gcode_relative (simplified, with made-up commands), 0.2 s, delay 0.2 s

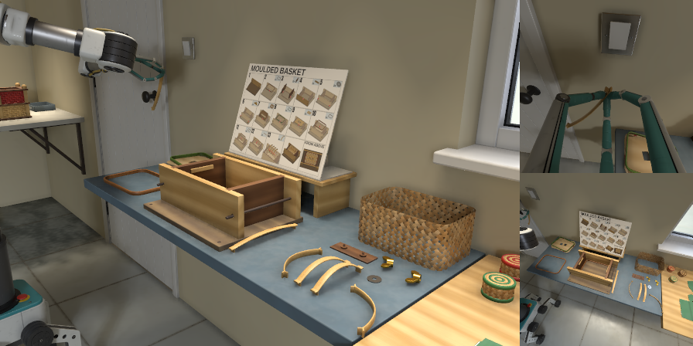R 709 -82 352, 94 -3 -34, -18 -89 -41, 0, tips 0 -8 199, 4 4 199, -4 4 199. Base. Camera -357 -1635 483, 69 66 -28, 69 -72 0

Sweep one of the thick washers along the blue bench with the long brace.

G91 G1 X0.0 Y0.0 Z0.0 A0.0 B0.0 C0.0 S5.6
